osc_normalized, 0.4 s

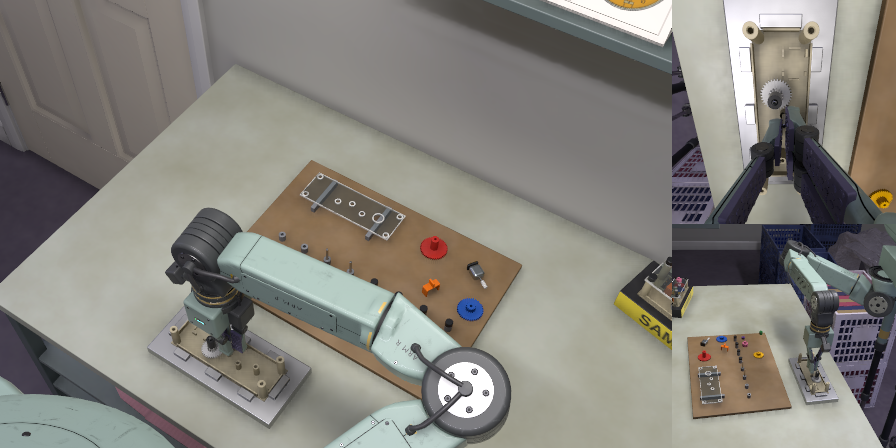R 504 237 62, 1 0 -100, 99 14 1, 2. Base. Camera 148 -277 1148, 46 40 -80, 66 -75 1

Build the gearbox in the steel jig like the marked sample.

[0.000, 0.000, 0.032, 0.000, 0.000, 0.000, 1.00, 0.000, 0.000, 0.000]
